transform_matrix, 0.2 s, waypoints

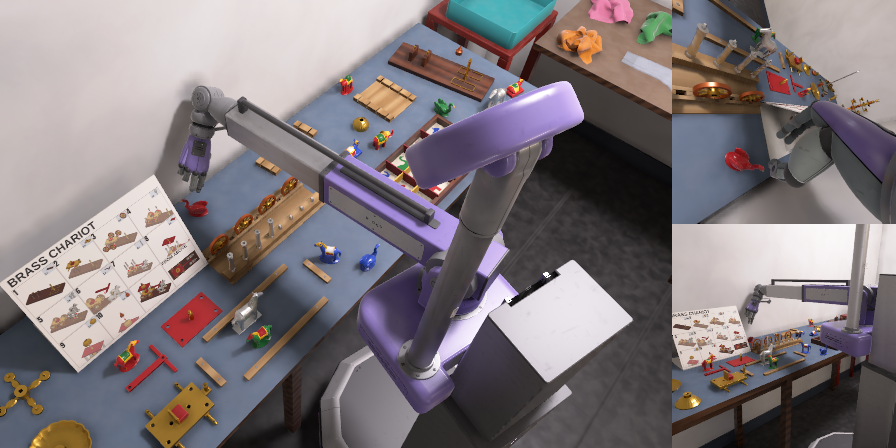R 708 334 151, 16 23 -96, -84 55 0, 32, tips 14 24 122, 23 71 123, 6 72 123, -9 32 78, -18 32 70. Base. Camera -303 625 1405, 45 -35 -82, -55 -83 5
matrix: -0.528 -0.835 0.155 0.708 -0.801 0.550 0.235 0.334 -0.281 0.000 -0.960 0.151; gripper: 0.032; thumb: 0.014 0.024 0.122; index: 0.023 0.071 0.123; middle: 0.006 0.072 0.123; ring: -0.009 0.032 0.078; little: -0.018 0.032 0.070
base: 0.000 0.000 0.000

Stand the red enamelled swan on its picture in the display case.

matrix: -0.531 -0.833 0.157 0.710 -0.798 0.553 0.237 0.334 -0.284 0.000 -0.959 0.142; thumb: 0.015 0.025 0.122; index: 0.023 0.072 0.123; middle: 0.006 0.071 0.123; ring: -0.009 0.031 0.077; little: -0.018 0.032 0.071
